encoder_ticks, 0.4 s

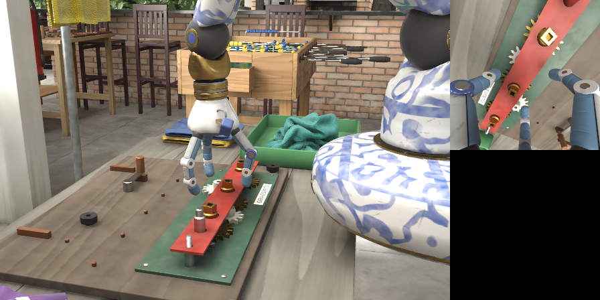R joints -26 34 -29 127 33 31 -31, 404 3 87, -6 1 -100, 100 2 -6, 90, tips 0 -54 147, 46 26 147, -46 27 147. Torso joints 568. Base. Camera 170 784 397, 26 -92 -30, -96 -27 0
1758,2430,1715,3493,2423,2400,1696,90,0,-54,147,46,26,147,-46,27,147,568,0,0,2048

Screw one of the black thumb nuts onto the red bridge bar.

1746,2418,1702,3492,2407,2414,1710,90,0,-53,147,46,26,146,-46,26,146,568,0,0,2048
